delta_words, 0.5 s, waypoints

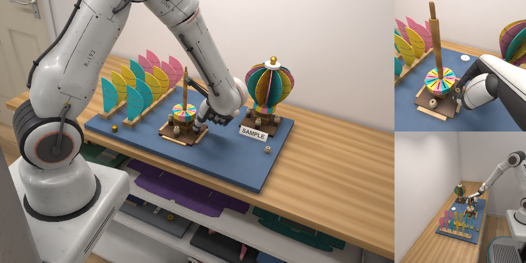R 43 686 982, -41 89 21, 45 0 89, 5, tips 22 47 176, 22 82 178, 9 64 89, -14 60 80, -31 59 72. Base. Camera 1613, 3 59 81, 100 -5 0

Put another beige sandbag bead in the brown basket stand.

R down 2 open 3t500498500i500502500m500500500r500500501l501500500 B500500500
